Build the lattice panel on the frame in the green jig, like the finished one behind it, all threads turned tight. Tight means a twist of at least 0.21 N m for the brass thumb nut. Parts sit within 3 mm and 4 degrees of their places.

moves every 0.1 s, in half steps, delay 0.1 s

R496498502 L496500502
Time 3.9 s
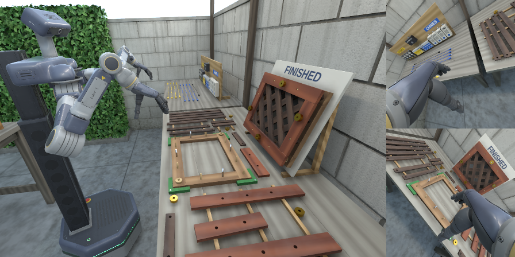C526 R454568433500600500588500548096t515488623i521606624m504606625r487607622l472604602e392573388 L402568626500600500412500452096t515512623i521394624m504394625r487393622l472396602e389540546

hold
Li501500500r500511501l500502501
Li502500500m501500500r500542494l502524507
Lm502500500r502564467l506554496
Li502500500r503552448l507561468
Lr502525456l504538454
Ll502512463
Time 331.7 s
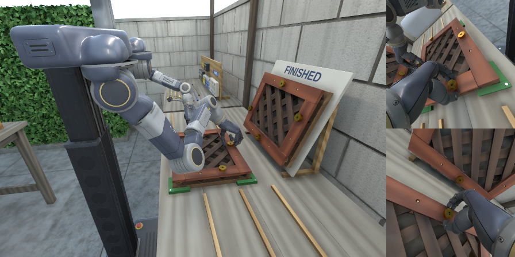C526 R542618452500600500600500502038t515520624i524573626m507573625r490540566l479539560e491589379 L491618492500600500465500594037t515479624i524427625m506427625r490460566l479461560e421540546

L500498496499456498500
L499498498500478500500
L497498499500492500500
hold
L498500496500500500500
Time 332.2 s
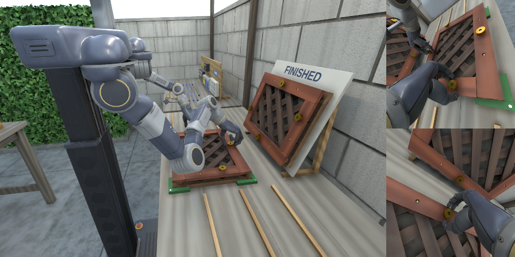C526 R542618452500600500600500502038t515520624i524573626m507573625r490540566l479539560e491589379 L492618492500600500440500580037t515479624i524427625m506427625r490460566l479461560e413538544

Le508496503
hold
hold
Lt500495500i500504500m500505500
hold
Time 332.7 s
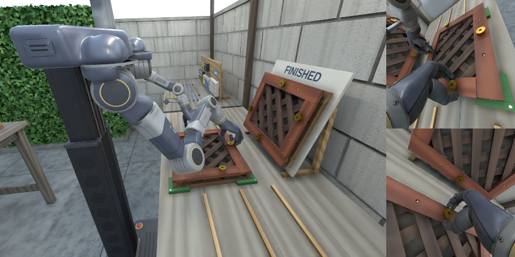C526 R542618452500600500600500502038t515520624i524573626m507573625r490540566l479539560e491589379 L492618492500600500440500580037t515479624i524427625m506428625r490460566l479461560e413538544

L497498497t500495500i500504500m500505500
Lt500496500i500504500m500505500
Lt500496500i500504500m500505500
Lt500496500i500504500m500500499
Lt500501500i500502500m500499499
L497498499500506500500t501487496i499505498m500508497r500500499l500500499
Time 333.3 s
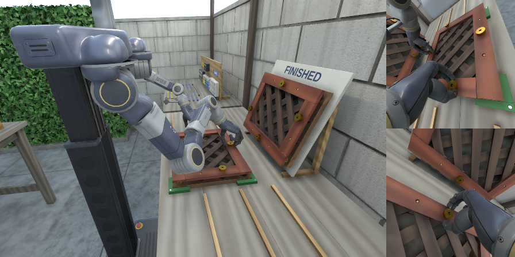C526 R542618452500600500600500502038t515520624i524573626m507573625r490540566l479539560e491589379 L492618492500600500440500580024t515473625i524433625m506434626r490460566l479461560e413538544

L497500499500532500500t502477492i498510497m499514496r500500497l501500497
L497500497502560499500t502475491i498512496m499515495
L495498498500572500500t501477492r500500497
L495498498501576502500t499474490i499512496m501515494r500500497l501500498e573508514
L497498497500576500500t498476491i499510497m501514494l500500498e582500513
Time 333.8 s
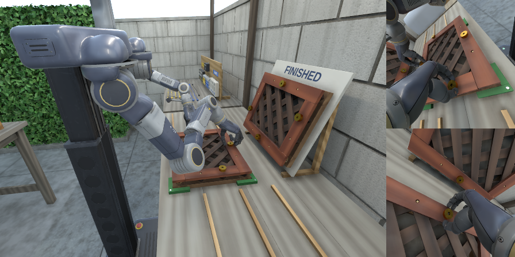C526 R542618452500600500600500502038t515520624i524573626m507573625r490540566l479539560e491589379 L491618492500600500474500597019t519469624i523436624m505435625r490460563l479461557e421541546

L497498499500576500500t496476491i499511497m501514494r500500497l500500498
L498498501500576500500t494473488i498512496m500516493r500500497l500500498e587494505
L498498501503570501500t492471487i498513496m500518492l500499498
L502498499502542499500t491472487i498509496r500499497l500499498
Lt492473488i499508498m499521491l500499498
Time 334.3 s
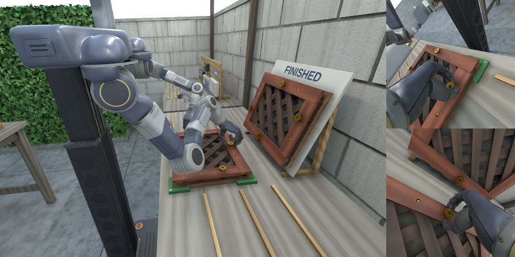C526 R542618452500600500600500502038t515520624i524573626m507573625r490540566l479539560e491589379 L490618492500600500543500590010t522464622i523443623m506436625r490460559l479460554e443540547

Li499506498m499522490l500499498
hold
Lt496482493i499503499m499517493r500499499
Lt497494498i500501500m500506498r500499500
Lt500501500i500499500m500499500r500500501l500501501
L505498496t499502500i500497500m501498500r500501501
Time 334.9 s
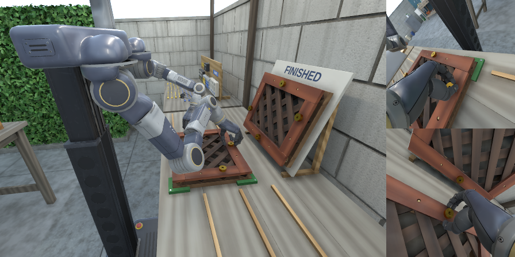C526 R542618452500600500600500502038t515520624i524573626m507573625r490540566l479539560e491589379 L490618492499600500549500587006t523462622i523445622m505436625r490459556l478459551e445540547

Lt499503500i500496500m500497500
Lt498504500i500495501m500496500
Lt494514501i500487501m500492499r500500502l501501502
Lt491516502i500485502m500495500r499499505l501502503
Lt489516501i501489502r499500505l501501505
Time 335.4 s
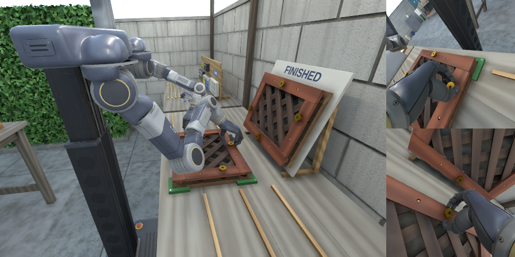C526 R542618452500600500600500502038t515520624i524573626m507573625r490540566l479539560e491589379 L491618492500600500549500587020t523469623i523438623m506430625r491460558l478460553e445540547

L497498499500500500500t494508501i501496501r500500503
L497498499t499500500r500500502
L501500497r500500502l500500502
L503500497t501497500r500500502
Lr500500502
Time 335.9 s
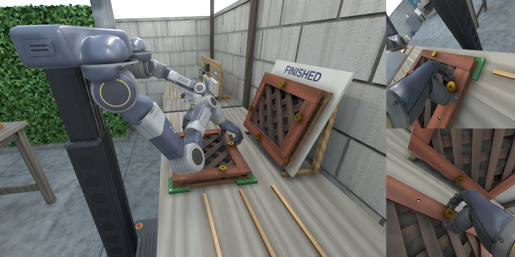C526 R542618452500600500600500502038t515520624i524573626m507573625r490540566l479539560e491589379 L491618492500600500549500587039t515481624i524427625m506427626r490460564l479461558e446540547

L498498496r500500502l500500501
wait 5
L498498496
hold
hold
hold
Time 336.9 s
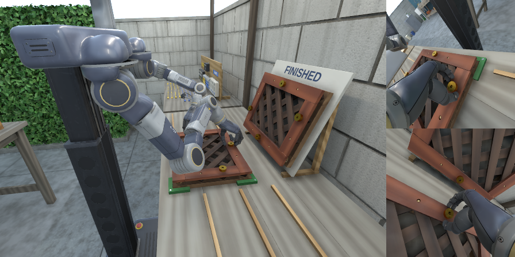C526 R542618452500600500600500502038t515520624i524573626m507573625r490540566l479539560e491589379 L492618491500600500549500587037t515480624i524427625m506427626r490460566l478461559e446540547

R498476479500498500500 L499480498
R499454457500496500500 L502462499500496500500
R498444423500494500500 L507452501502484499500e487472505
R496442393500492500500 L515452505502468499500e476472506
R498454377500490500500 L527460508500448500500e465484504
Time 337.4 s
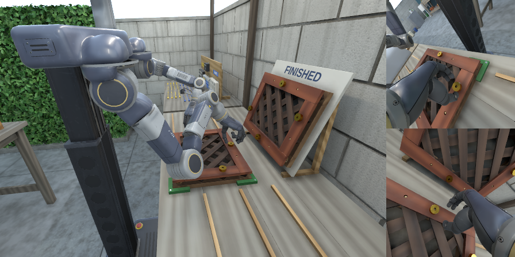C526 R542608440500600500600500505038t515520624i524573626m507573625r490540566l479539560e490591374 L493610492500600501541499591037t515480624i524427625m506427626r490460566l478461559e444537548

R498470373498488501500 L538472512500432500500e453496502
R500476372498488501500 L542476517499424498500e454492500
R501476374500490500500 L542476517499422498500e456486499
R498478373500490500500 L542476517500422500500e461482499
R497478371498488501500 L543478514500422500500e470472500
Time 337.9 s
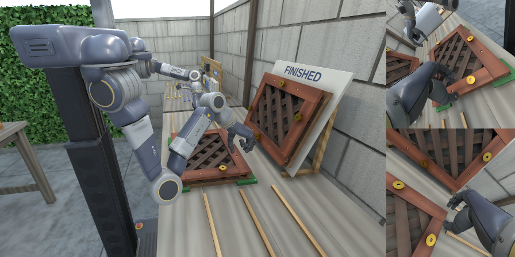C526 R542599405500600501599500516038t515520624i524573626m507573625r490540566l479539560e474597359 L504602496500600500475500597037t515480624i524427625m506427626r490460566l478461559e432533548

R499478370498488501500 L543478514502422499500e485456500
R501478374498490501500 L541476515502422499500e497438499
R500480392500492500500 L536478513499432498500e507432497
R498482409500492500500 L531482511499442498500e529418492
R498486425498492501500 L529484512500444500500e538418488
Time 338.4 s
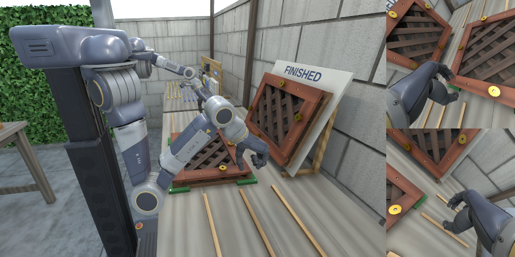C526 R542594373500600501597500525038t515520624i524573626m507573625r490540566l479539560e466599353 L516596501500600500418500558037t515480624i524427625m506427626r490460566l478461559e429519548

R500490444 L528484510500446500500e533448490
R499494461500498500500 L527484506500448500500e518500501
R498494475500498500500 L525484509499452498500e508534509
R497496488 L520488511499462498500
L514492507501474497500
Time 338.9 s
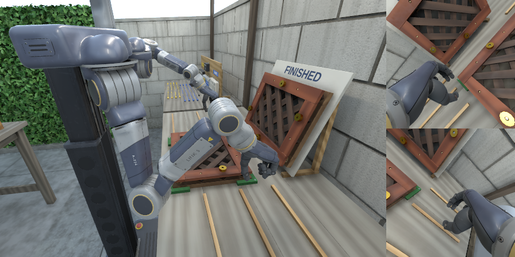C526 R542592360500600500596500529038t515520624i524573626m507573625r490540566l479539560e467597349 L523592504500600500401500514037t515480624i524427625m506427626r490460566l478461559e436511547

L505496502
L500496500500496500500
hold
hold
L497500499
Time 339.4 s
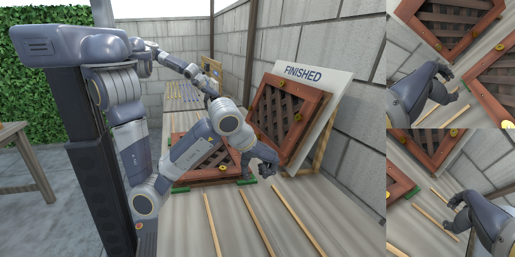C526 R542592360500600500596500529038t515520624i524573626m507573625r490540566l479539560e467597349 L525591504500600500400500505037t515480624i524427625m506427626r490460566l478461559e437514548

hold
hold
hold
hold
hold
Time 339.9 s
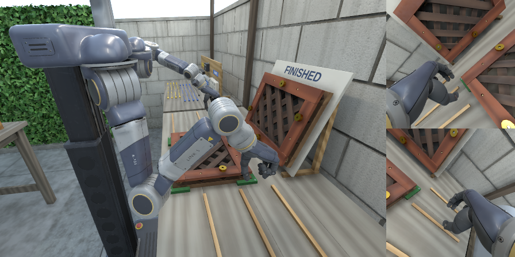C526 R542592361500600500596500529038t515520624i524573626m507573625r490540566l479539560e467597349 L525592504500600500400500505037t515480624i524427625m506427626r490460566l478461559e437514548

hold
hold
hold
hold
hold
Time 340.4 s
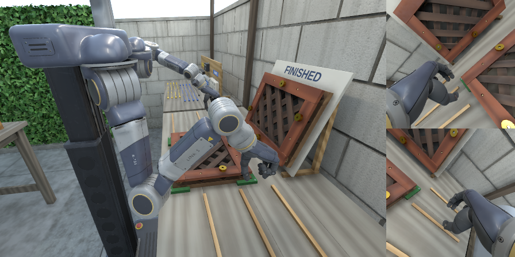C526 R542592361500600500596500529038t515520624i524573626m507573625r490540566l479539560e467597349 L525592504500600500400500505037t515480624i524427625m506427626r490460566l478461559e437514548

done
